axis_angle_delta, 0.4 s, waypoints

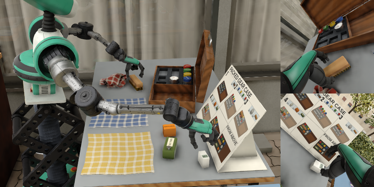R 511 -713 921, 16 -2 -99, 98 -12 16, 47, tips 15 16 125, 24 78 126, 7 78 126, -10 40 66, -22 39 59. L 490 58 880, 8 1 -100, -100 -4 -8, 56, tips 15 -11 124, 24 -83 125, 7 -82 126, -10 -40 66, -21 -39 60. Base. Camera -50 -1663 1702, 28 84 -46, 94 -33 -3

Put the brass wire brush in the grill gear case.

right position: 0.0 0.0 0.0; gripper: 4.7; thumb: 0.0 0.0 0.0; index: 0.0 0.0 0.0; middle: 0.0 0.0 0.0; ring: 0.0 0.0 0.0; little: 0.0 0.0 0.0
left position: 0.2 -0.1 -2.2; rotation: -0.30 -0.92 -0.25 0.1; gripper: 5.3; thumb: 0.0 0.0 0.0; index: 0.0 0.2 0.0; middle: 0.0 0.2 -0.1; ring: 0.0 -0.1 -0.1; little: 0.0 0.0 0.0
base: 0.0 0.0 0.0
